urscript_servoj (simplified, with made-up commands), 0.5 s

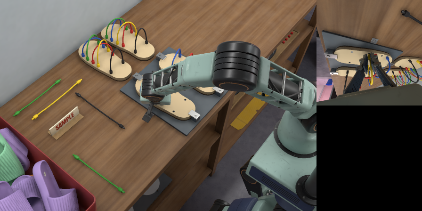R joints -60 44 -39 114 -6 28 90, 492 95 65, 26 -41 -88, 82 57 -2, 10. Torso joints 353. Base. Camera -46 761 1191, 38 -46 -80, -77 -63 0
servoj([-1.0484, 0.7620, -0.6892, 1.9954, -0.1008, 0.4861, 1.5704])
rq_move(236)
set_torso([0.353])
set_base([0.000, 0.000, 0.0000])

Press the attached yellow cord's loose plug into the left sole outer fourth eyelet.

servoj([-1.0384, 0.7879, -0.6768, 1.9952, -0.0919, 0.4624, 1.5740])
rq_move(254)
set_base([0.000, 0.000, 0.0001])
